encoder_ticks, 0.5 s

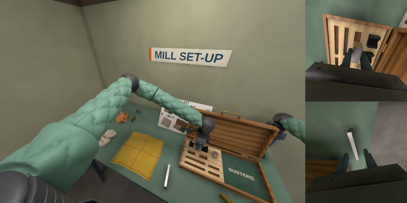R joints 65 48 -70 59 82 -95 -1, 885 -562 942, -24 8 -97, 16 -98 -12, 45. L joints 93 17 -114 106 -95 67 -7, 653 -94 978, 0 1 -100, 99 -11 0, 25. Torso joints 829. Base. Head 22 32. Camera 151 28 1609, 78 32 -54, 37 -93 -1
2791,2590,1253,2719,2980,963,2040,45,3103,2241,754,3255,971,2815,1969,25,829,0,0,2048,2298,2412

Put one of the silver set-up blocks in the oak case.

2786,2591,1258,2726,2986,964,2046,45,3070,2172,758,3194,954,2812,2015,0,829,0,0,2048,2298,2412
